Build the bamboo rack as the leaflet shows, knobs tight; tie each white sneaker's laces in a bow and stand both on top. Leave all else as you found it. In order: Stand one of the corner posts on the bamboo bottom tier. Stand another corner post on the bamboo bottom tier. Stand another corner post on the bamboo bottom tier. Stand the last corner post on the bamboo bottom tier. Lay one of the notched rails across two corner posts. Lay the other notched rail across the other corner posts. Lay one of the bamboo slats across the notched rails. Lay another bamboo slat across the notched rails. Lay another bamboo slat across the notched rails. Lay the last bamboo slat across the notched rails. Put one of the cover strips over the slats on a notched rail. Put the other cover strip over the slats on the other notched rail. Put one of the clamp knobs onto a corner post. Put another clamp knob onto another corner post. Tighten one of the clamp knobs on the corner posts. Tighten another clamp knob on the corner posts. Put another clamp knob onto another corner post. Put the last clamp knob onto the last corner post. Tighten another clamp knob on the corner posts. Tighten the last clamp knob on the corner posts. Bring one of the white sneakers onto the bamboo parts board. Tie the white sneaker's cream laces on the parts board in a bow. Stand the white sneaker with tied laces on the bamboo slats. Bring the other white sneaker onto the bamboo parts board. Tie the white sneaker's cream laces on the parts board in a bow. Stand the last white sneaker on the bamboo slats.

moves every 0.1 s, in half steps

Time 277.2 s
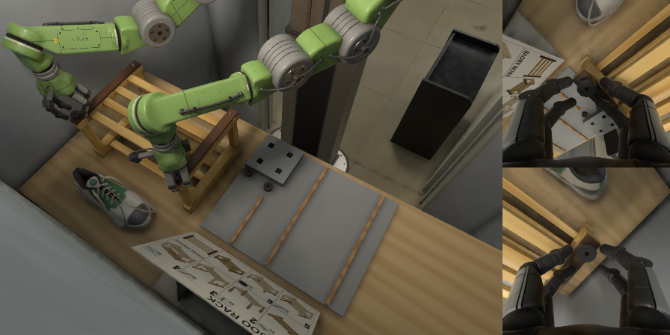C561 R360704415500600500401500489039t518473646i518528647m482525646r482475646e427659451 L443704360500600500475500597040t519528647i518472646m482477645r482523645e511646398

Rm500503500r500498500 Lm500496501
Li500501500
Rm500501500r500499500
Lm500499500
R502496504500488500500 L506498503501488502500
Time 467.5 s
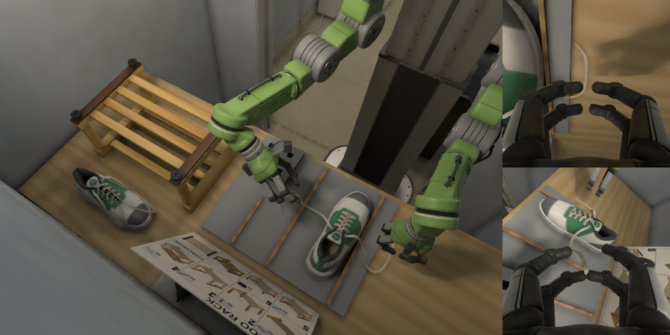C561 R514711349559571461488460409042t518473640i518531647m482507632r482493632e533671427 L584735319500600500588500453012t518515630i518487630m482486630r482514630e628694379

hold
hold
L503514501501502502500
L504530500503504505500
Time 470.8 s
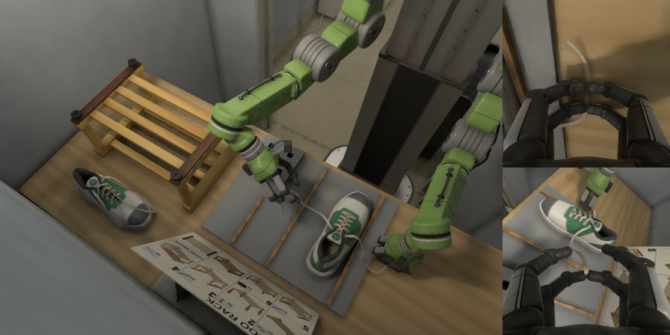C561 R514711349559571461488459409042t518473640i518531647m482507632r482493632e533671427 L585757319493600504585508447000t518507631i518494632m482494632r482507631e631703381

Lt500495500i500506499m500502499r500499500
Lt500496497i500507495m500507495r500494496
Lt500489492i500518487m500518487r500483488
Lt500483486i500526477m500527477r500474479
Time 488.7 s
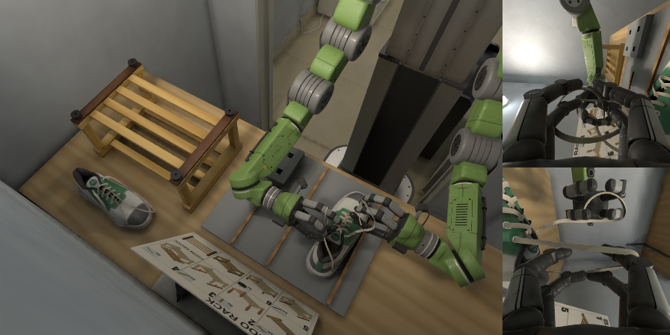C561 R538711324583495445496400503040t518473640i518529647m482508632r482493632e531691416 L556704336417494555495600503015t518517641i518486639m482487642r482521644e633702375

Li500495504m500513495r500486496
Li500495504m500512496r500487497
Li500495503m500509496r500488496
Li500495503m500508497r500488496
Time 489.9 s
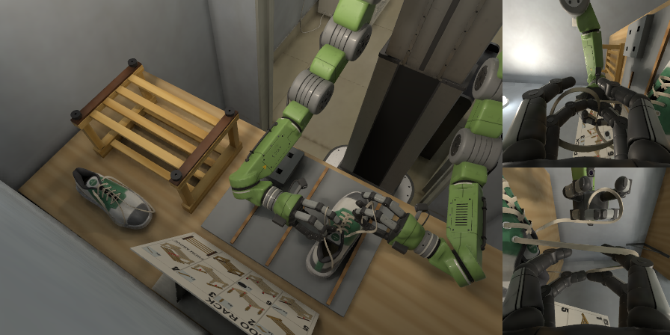C561 R538711324583495445496400503040t518473640i518529647m482508632r482493632e531691416 L556704336417494555495600503032t518524647i518476646m482497641r482508643e633702375

hold
L518500486494500492500
L534500469490500485500
L543500457488500481500
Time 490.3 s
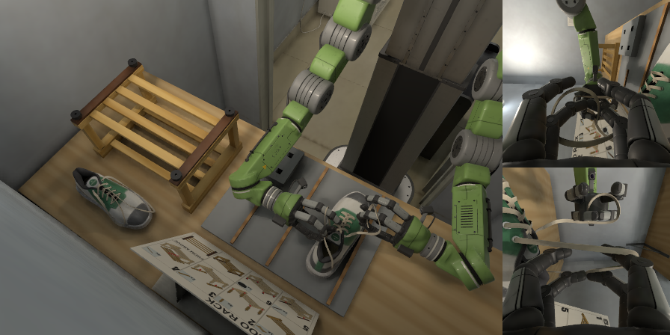C561 R538711324583495445496400503040t518473640i518529647m482508632r482493632e531691416 L560705333417501555500600499032t518524647i518476646m482497641r482508643e633701372

L547502456487500480500
L549504455484500477500
L547508456480498474500
L543512457478498471500
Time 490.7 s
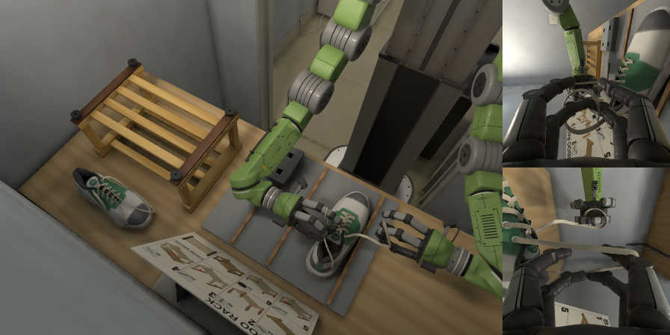C561 R538711323583495445496400503040t518473640i518529647m482508632r482493632e531691416 L569707323418520554516598488032t518524647i518476646m482497641r482508643e635697365

L543516457475498468500
L541518458472498467500
L541520458472498467500
L542522460471500465500
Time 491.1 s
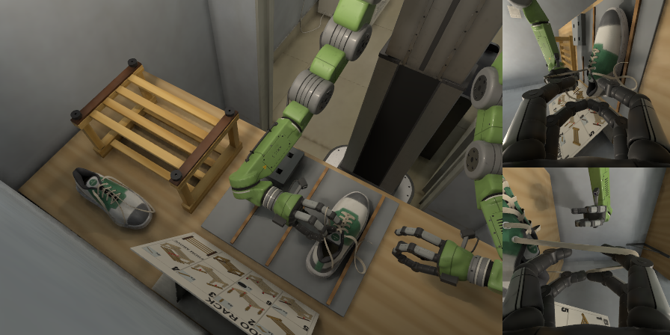C561 R538711324583495445496400503040t518473640i518529647m482508632r482493632e531691416 L578712313425548545538588470032t518524647i518476646m482497641r482507643e635693360

Re498500496 L542524465468502465500e497460490
L541528470466508464500
L537530476466512464500
L535530480466514466500
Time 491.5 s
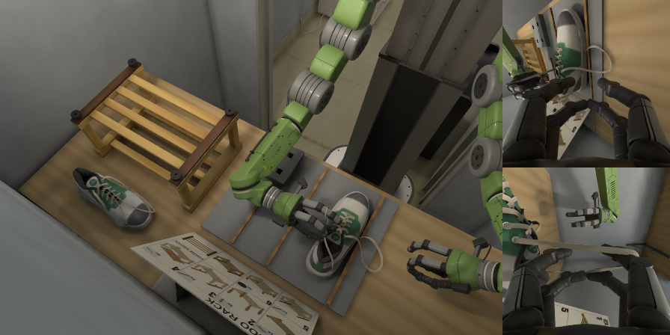C561 R538711324583495445496400503040t518473640i518529647m482508632r482493632e531691416 L587719305442574534555566449032t518524647i518476646m482497641r482507643e635688359

L530528484468516465500
L521526496468518465500
L511522508470520464500
L500516518472520463500
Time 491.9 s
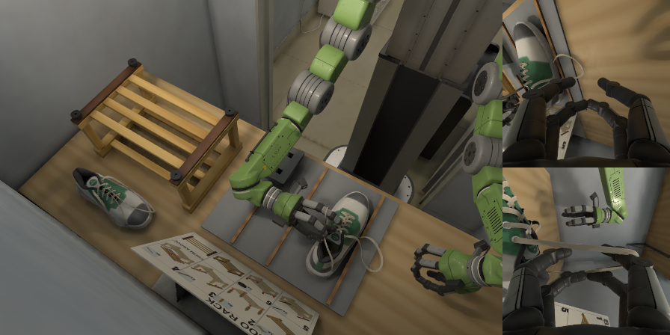C561 R538711323583495445496400503040t518473640i518529647m482508632r482493632e531691416 L592725303467592520561537430032t518524647i518476646m482497641r482507643e632689362

L493514526472522463500
L491514530473524465500
L491514527476522467500
L495508516485514479500
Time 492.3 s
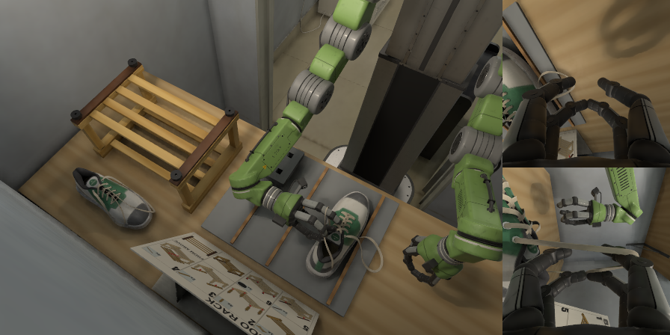C561 R538711324583495445496400503040t518473640i518529647m482508632r482493632e531691416 L592729308493600504554507416032t518524647i518476646m482497641r482507643e628694370

hold
hold
hold
Lt500505502i500495502m500503500r500493498
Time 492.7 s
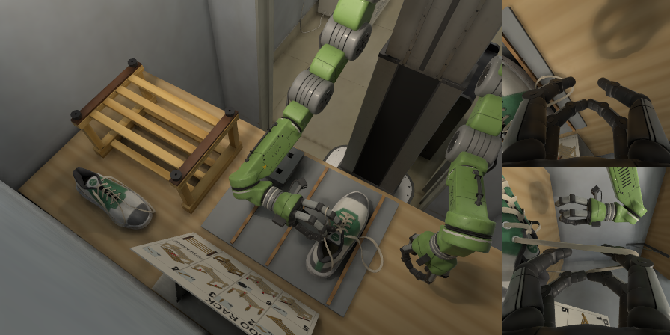C561 R538711324583495445496400503040t518473640i518529647m482508632r482493632e531691416 L591729308497600502552503414032t518524647i518476646m482497641r482507643e627695371

Lt500523504i500478504m500476510r500521508
Lt500541502i500463502m500445510r500553508
Lt500541498i500461499m500441505r500557504
Lt500525496m500457498r500541497
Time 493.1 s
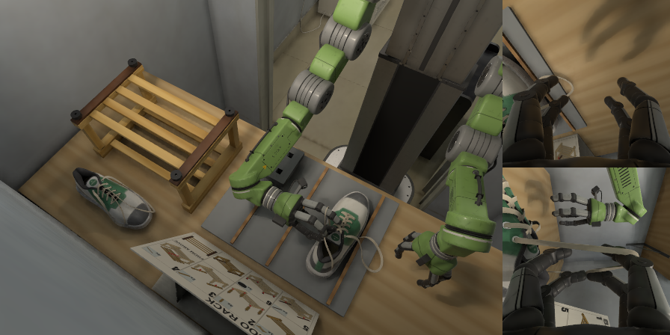C561 R538711324583495445496400503040t518473640i518529647m482508632r482493632e531691416 L591729308497600502552503415104t518562650i518443650m482452652r482550652e627694371

Lt500511497i500483497m500474494r500525494
Lt500504499i500492498r500513496
hold
Lt500503499
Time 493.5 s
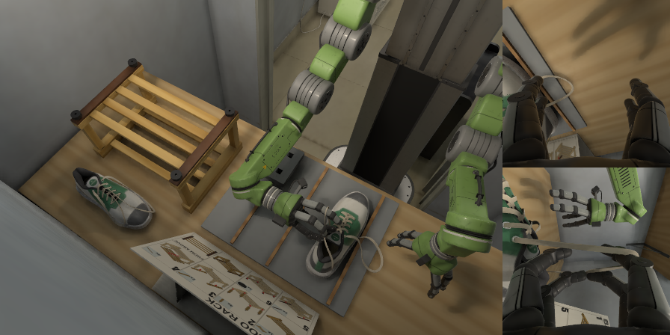C561 R538711324583495445496400503040t518473640i518529647m482508632r482493632e531691416 L591729308497600502552503415126t518574647i518427647m482427647r482573647e627694371

Lt500496500i500502500m500501500r500498500
Lt500487500i500507500m500508500r500492500
Li500511500m500512500r500488500
Lt500490499i500510499m500511499r500489499
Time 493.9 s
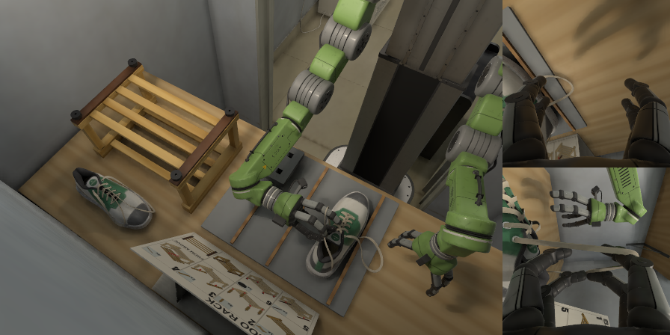C561 R538711324583495445496400503040t518473640i518529647m482508632r482493632e531691416 L591729308497600502552503415113t518563647i518434647m482434647r482566647e627694371

Lt500494499i500510499m500510499r500489499
Lt500495500i500511500m500511500r500488500
Lt500495500i500512500m500512500r500487500
Lt500495500i500512500m500513500r500487498
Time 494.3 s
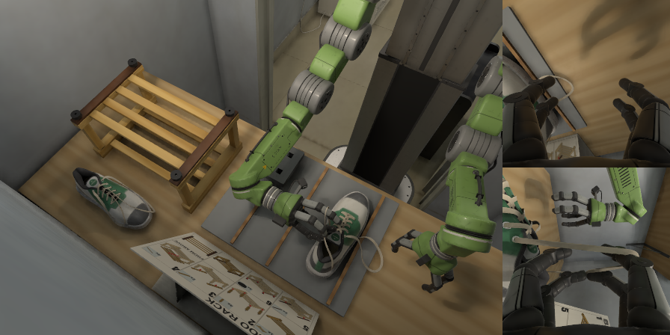C561 R538711324583495445496400503040t518473640i518529647m482508632r482493632e531691416 L591729308497600502552503415093t518556647i518447647m482448647r482551646e627694371

Lt500493500i500512496m500512495r500488493
Lt500492500i500512491m500512490r500487487
Lt500492500i500513485m500513485r500488487
Lt500491496i500511488m500511489r500489491
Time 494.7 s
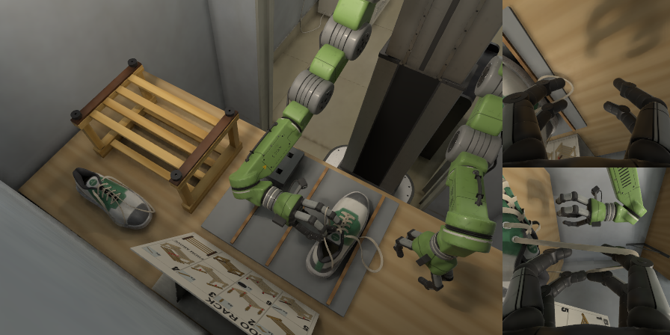C561 R538711324583495445496400503040t518473640i518529647m482508632r482493632e531691416 L591729308497600502552503415066t518547647i518464638m482465637r482534635e627694371

Lt500491492i500510493m500510494r500489496
Lt500490488i500509498m500508498
Lt500489488i500504499
Lt500490492i500504500
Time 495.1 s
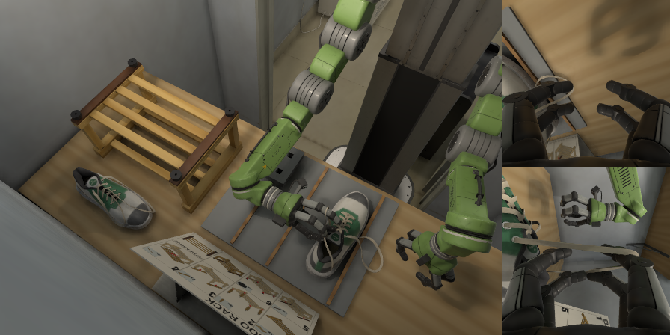C561 R538711324583495445496400503040t518473640i518529647m482508632r482493632e531691416 L591729308497600502552503415042t518533635i518475631m482476631r482523631e627694371

Lt500492496i500502500
Lt500502501i500503499m500503499r500498499
Lt500495497i500511495m500511495r500490495
Lt500498499i500501500m500501500r500499500
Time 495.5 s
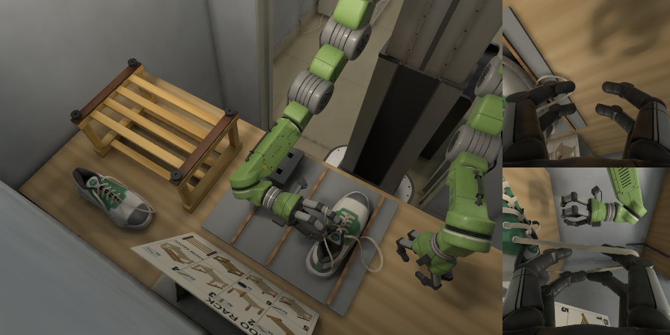C561 R538711324583495445496400503040t518473640i518529647m482508632r482493632e531691416 L591729308497600502552503415033t518528631i518479629m482480629r482520629e627694371

Lt500492497i500506498m500505498r500495498
Lt500498501i500495502m500494502r500506502
Lr500505502
L501498502500502500500m500495502r500505502
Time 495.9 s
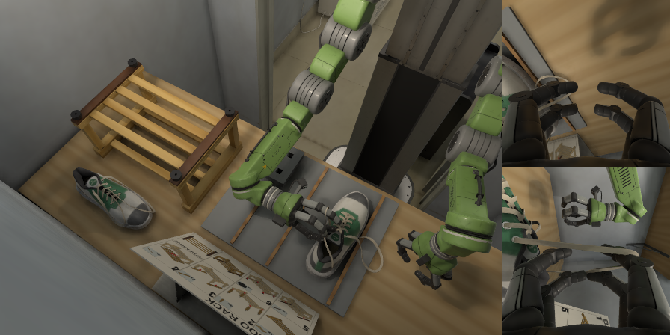C561 R538711324583495445496400503040t518473640i518529647m482508632r482493632e531691416 L591729308497600502552503415027t518522630i518480630m482479629r482521630e627694371

L491502505503518510500
Re498500496 L481506507506538520500e504498495
L479508507506548524500e505494493
Re498500496 L477508507507550526500e504490491
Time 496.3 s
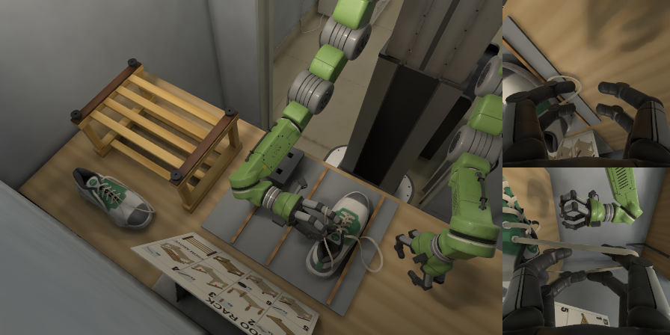C561 R538711324583495445496400503040t518473640i518529647m482508632r482493632e531691416 L588730309487599507530511405029t518523631i518478630m482477631r482523630e628694370

Re499502498 L474506507507550526500e503490487
Re499504498 L474506507505550527500e501488484
L474508507501548529500e502498486
Re498494496 L477508507499546532500e504506491
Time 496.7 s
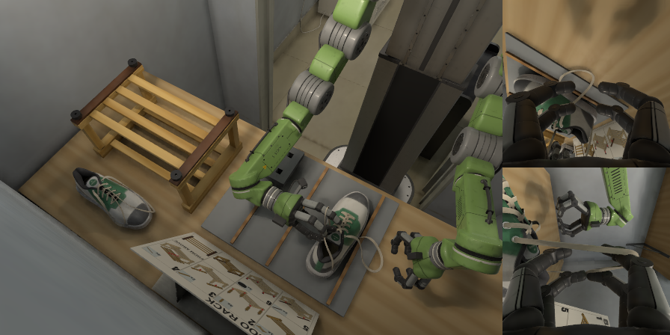C561 R538711324583495445496400503040t518473640i518529647m482508632r482493632e531692416 L582732310473594518492517402029t518523631i518478630m482477631r482523630e628692368

L477508507495546534500
L475506508493546535500
L475510508493544535500
L473510509492544538500
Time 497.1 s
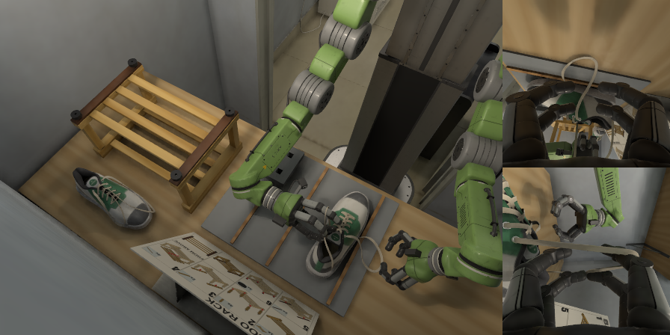C561 R538711324583495445496400503040t518473640i518529647m482508632r482493632e531691416 L576734312458586527457507410029t518523631i518478630m482477631r482523630e629695366

L469516514492540540500
L465520520492538540500
L464524526492534540500
L465522525492530540500
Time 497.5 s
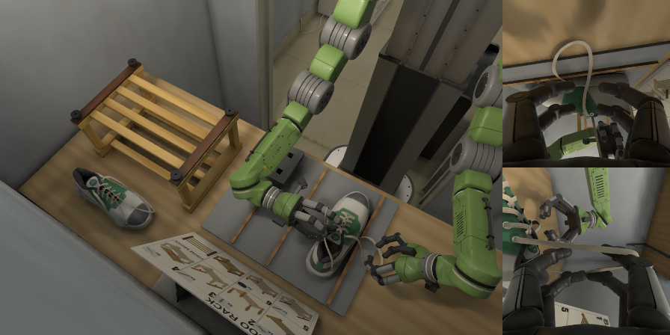C561 R538711323583495445496400503040t518473640i518529647m482508632r482493632e531691416 L568738316443573537434486426029t518523631i518478630m482477631r482523630e630698365

L478514518496520527500e499518498
Re499500498
L499498503499500503500
L501498502
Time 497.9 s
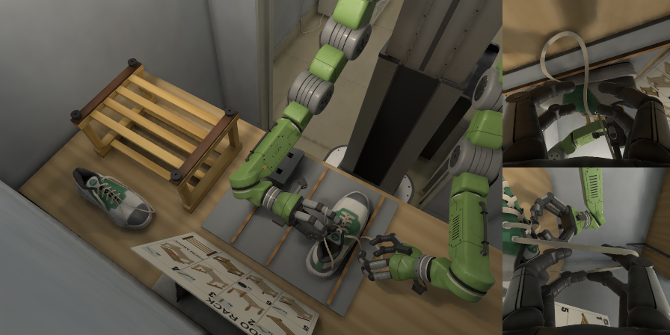C561 R538711323583495445496400503040t518473640i518528647m482508632r482493632e531692416 L565739318438567541430477432029t518523631i518478630m482477631r482523630e630700365

hold
hold
Lt500490504i500507503
hold
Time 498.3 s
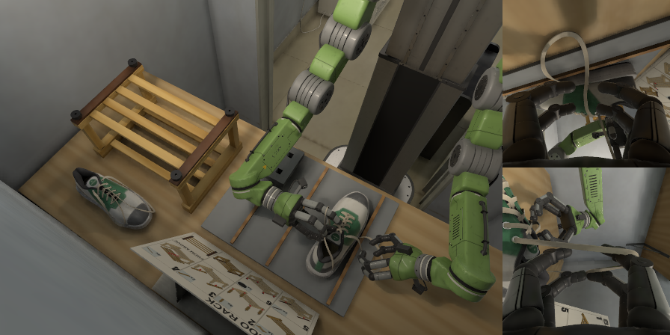C561 R538711324583495445496400503040t518473640i518529647m482508632r482493632e531692416 L565740318438567541430477432026t518521632i518478631m482477631r482523630e630700366

Lt500492504i500507503
Lt500498502i500507502
Lt500500502i500504503
Lt500501502i500502503
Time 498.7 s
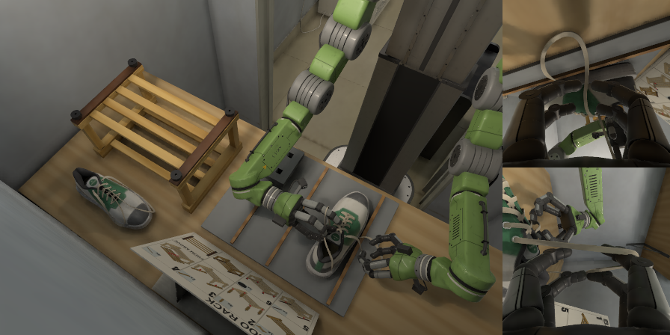C561 R538711324583495445496400503040t518473640i518529647m482508632r482493632e531692416 L565740318438567541430477432011t518514636i518487635m482477631r482523630e630700366

Li500499504
Lt500501502i500497504
Li500496504
Li500496504
Li500496504
Li500495504
Li500495503
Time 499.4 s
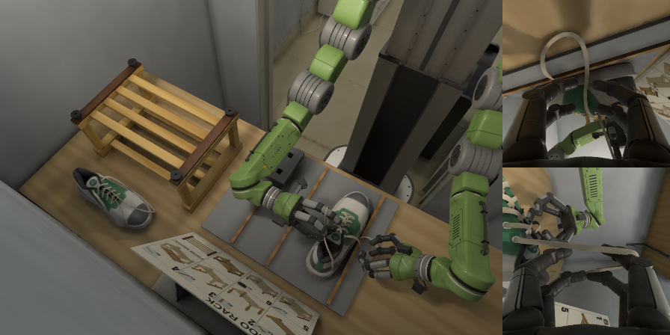C561 R538711324583495445496400503040t518473640i518529647m482508632r482493632e531692416 L565740318438567541430477432019t518515639i518480644m482477631r482523630e630700366

Li500496503
L496504505i500497502
L489512510
L484516513
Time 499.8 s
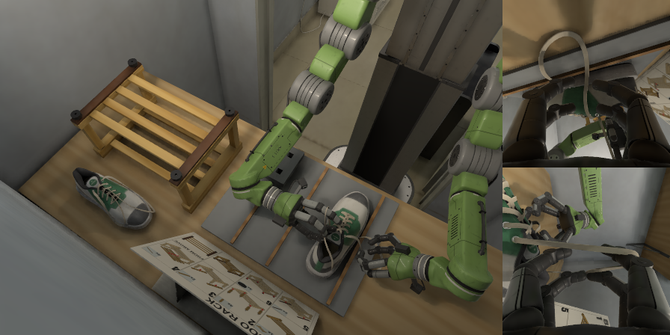C561 R538711324583495445496400503040t518473640i518529647m482508632r482493632e531692416 L564741319438567541430477432024t518515639i518476647m482477631r482523630e629701366

L484516513t500500499
L484516513
L484516513
L489512510
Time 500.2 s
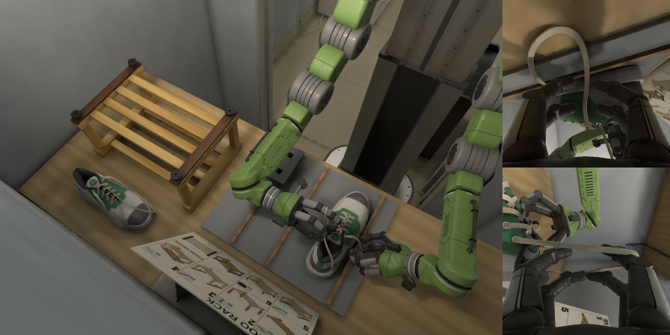C561 R538711324583495445496400503040t518473640i518529647m482508632r482493632e531692416 L560745321438567541430477432024t518515638i518475647m482477631r482523630e629702367

hold
hold
L501498502
hold
L497498504
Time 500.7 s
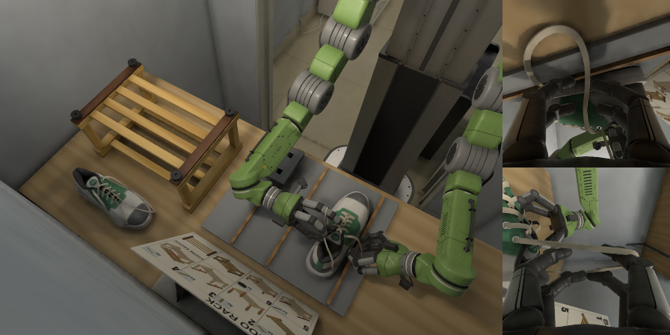C561 R538711324583495445496400503040t518473640i518529647m482508632r482493632e531692416 L560746322438567541430477432024t518515638i518475647m482477631r482523630e629702368

L494498505
L495498507
hold
hold
hold
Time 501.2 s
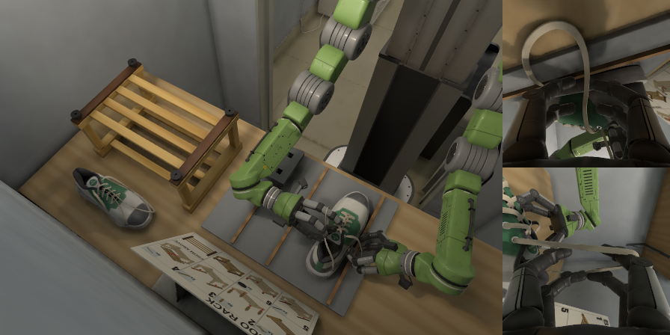C561 R538711323583495445496400503040t518473640i518529647m482508632r482493632e531692416 L559745322438567541430477432023t518515638i518476646m482477631r482523630e628702368

Lt500490499i500503500
Li500508502
hold
Lt500498500
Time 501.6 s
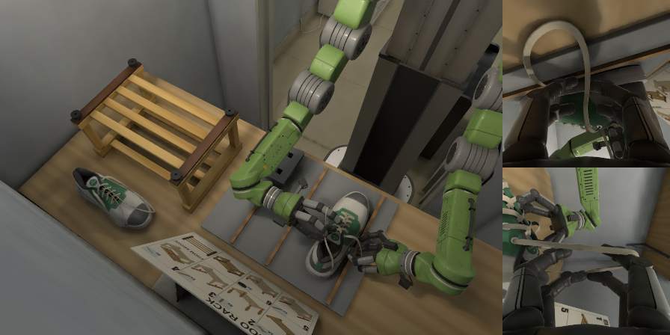C561 R538711324583495445496400503040t518473640i518529647m482508632r482493632e531692416 L560745322438567541430477432009t518505637i518480648m482477631r482523630e628702368

hold
hold
Lt500500501
hold
Lt500501501
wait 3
L495496503
L495492503
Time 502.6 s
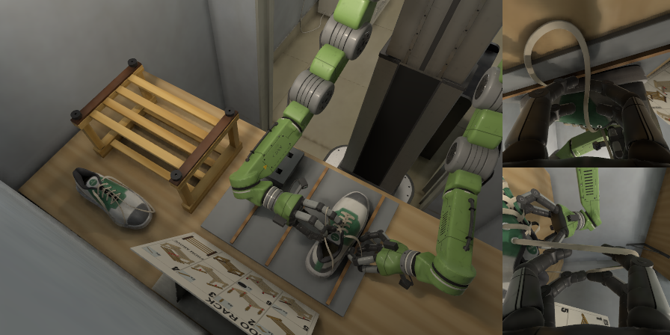C561 R538711324583495445496400503040t518473640i518529647m482508632r482493632e531692416 L559745322438567541430477432009t518506638i518482648m482477631r482523630e628702368

hold
hold
L502496504
hold
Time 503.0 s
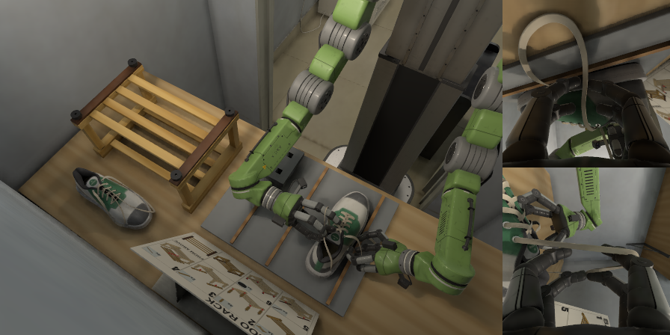C561 R537711324583495445496400503040t518473640i518529647m482508632r482493632e531692416 L559744322438567541430477432007t518506638i518484648m482477631r482523630e628702368

Li500511498
Li500511497
hold
Li500503498
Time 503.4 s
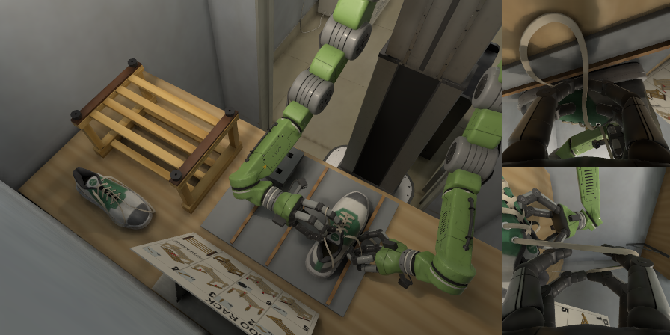C561 R538711324583495445496400503040t518473640i518529647m482508632r482493632e531692416 L559744322438567541430477432000t518506638i518492646m482477631r482523630e628702368

hold
hold
hold
Lt500500501
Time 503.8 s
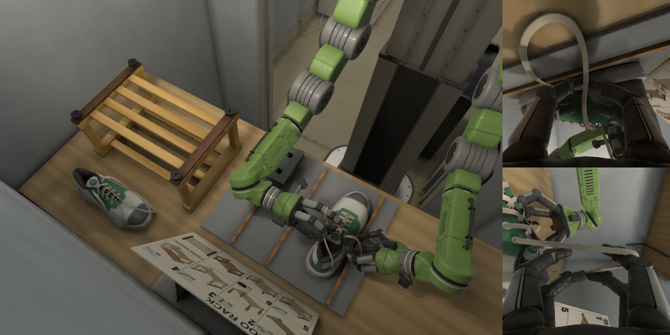C561 R538711324583495445496400503040t518473640i518529647m482508632r482493632e531692416 L559744322438567541430477432000t518506638i518493645m482477631r482523630e628702368

hold
hold
Li500501500
hold
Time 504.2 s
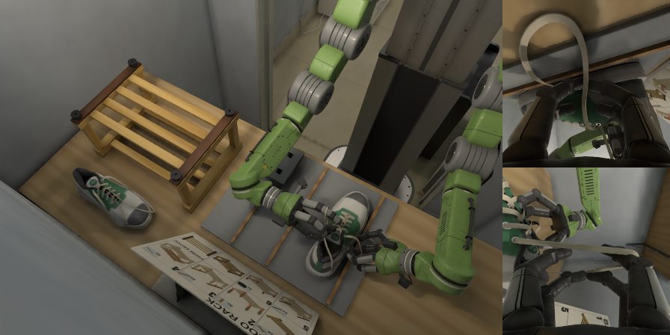C561 R538711324583495445496400503040t518473640i518529647m482508632r482493632e531692416 L559744322438567541430477432000t518506639i518493645m482477631r482523630e628702368

L503498501499500498500
L511498494498498492500
L518498486496494484500
L522500482496492479500
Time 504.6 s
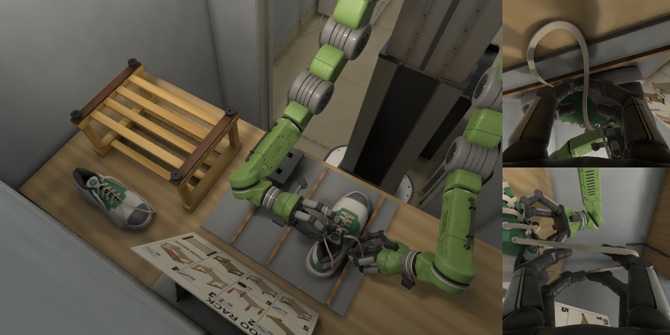C561 R538711324583495445496400503040t518473640i518529647m482508632r482493632e531692416 L561744321441571539431480431000t518506639i518493646m482477631r482523630e628702368

L521500485496492479500
L522500486494492480500
L524500485494492480500
L524502485494492480500
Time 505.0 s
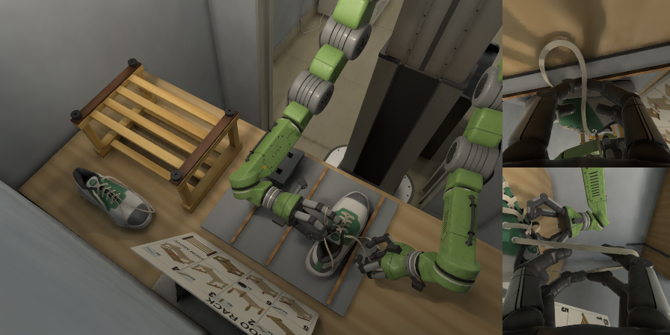C561 R538711324583495445496400503040t518473640i518529647m482508632r482493632e531692416 L566745317450580533432487427000t518506639i518493646m482477631r482523630e628701367

L523502488492494480500
L523502488490494480500
L523504488490494480500
L523504488492494480500
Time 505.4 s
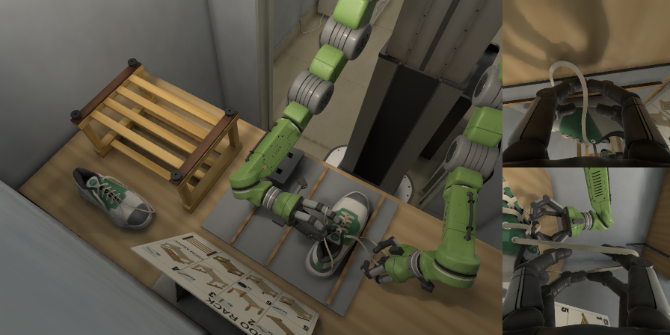C561 R538711324583495445496400503040t518473640i518529647m482508632r482493632e531692416 L571746313460588525435492425000t518506639i518493646m482477631r482523630e627700367

L523502488492494480500
L523502488492492480500
L521504489491494482500
L512502494494496488500
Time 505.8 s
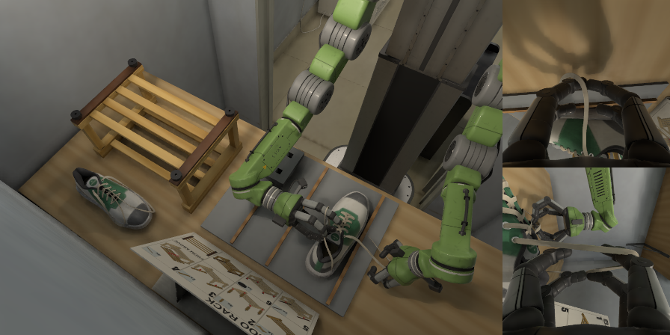C561 R538711324583495445496400503040t518473640i518529647m482508632r482493632e531692416 L575747311471594519437496422000t518506639i518493646m482477631r482523630e627700368

hold
L501498502
hold
hold
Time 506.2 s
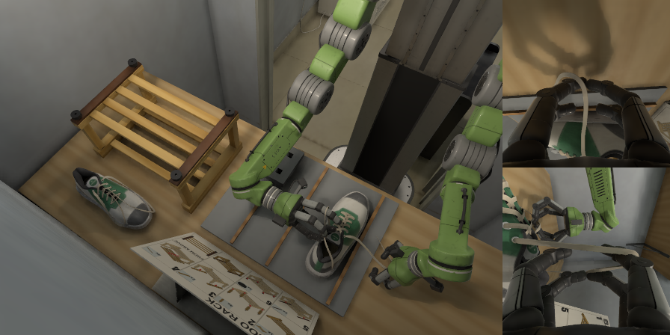C561 R538711324583495445496400503040t518473640i518529647m482508632r482493632e531692416 L576747310474595517438497422000t518506639i518493646m482477631r482523630e626700368

L501498502
hold
hold
L512502496496494493500
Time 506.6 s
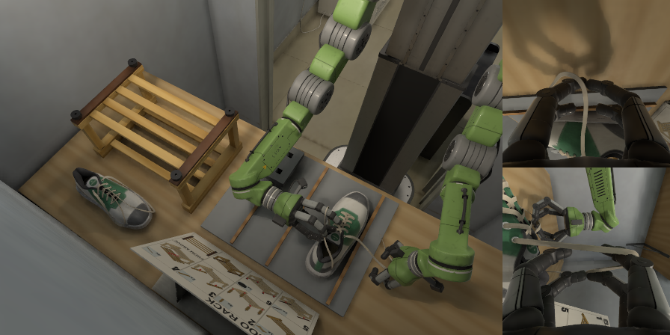C561 R538711324583495445496400503040t518473640i518529647m482508632r482493632e531692416 L576747310474595517438497422000t518506639i518493646m482477631r482523630e626700368

L524506490493490486500
L529508487490486480500
L528506485490486480500
L528506485490486480500
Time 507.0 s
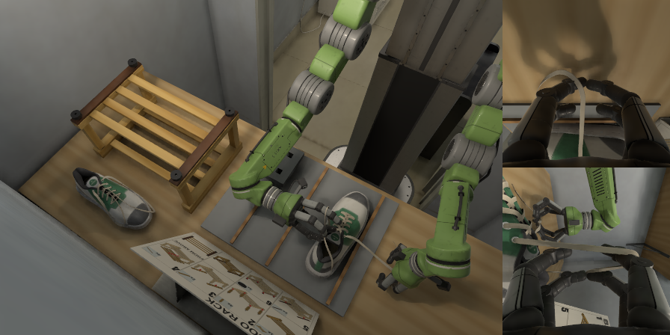C561 R538711324583495445496400503040t518473640i518529647m482508632r482493632e531692416 L582749306485598509445499416000t518506639i518493646m482477631r482523630e626700369

L528508485490486480500
L529508487490486480500
L528506488491488482500
L517504494494492488500
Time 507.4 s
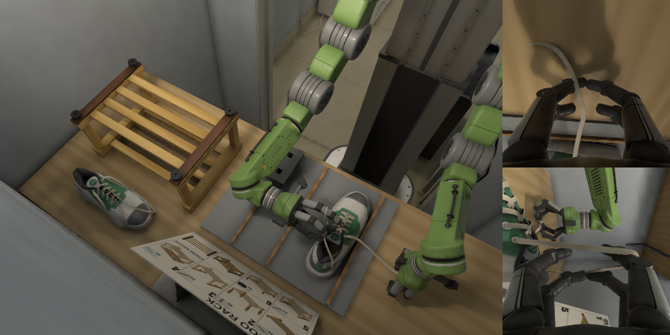C561 R538711324583495445496400503040t518473640i518529647m482508632r482493632e531692416 L588751303498600501454500411000t518506639i518493646m482477631r482523630e626701369

hold
L503498501
hold
L501498502
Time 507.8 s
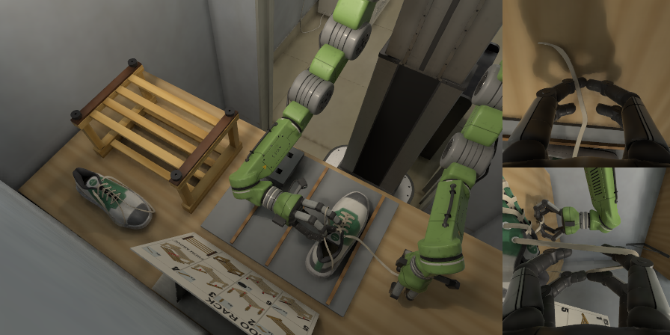C561 R538711324583495445496400503040t518473640i518529647m482508632r482493632e531692416 L589751302500600500455500411000t518506639i518493646m482477631r482523630e626701369

Lt500494492i500472497m500505500r500495500
Li500468494
Lm500505500r500495500
Li500488494m500505500r500495500
